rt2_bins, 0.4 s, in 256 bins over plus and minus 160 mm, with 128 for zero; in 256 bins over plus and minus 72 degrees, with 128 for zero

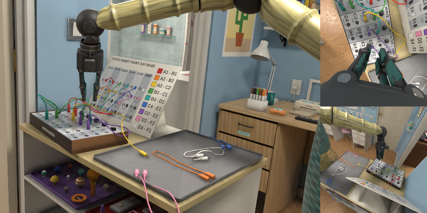R 897 105 995, 19 -13 -97, -55 -84 0, 22. Base. Camera -20 678 1217, 69 -68 -23, -69 -72 8

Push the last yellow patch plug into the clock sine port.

0 72 101 108 156 168 158 205 128 128 128
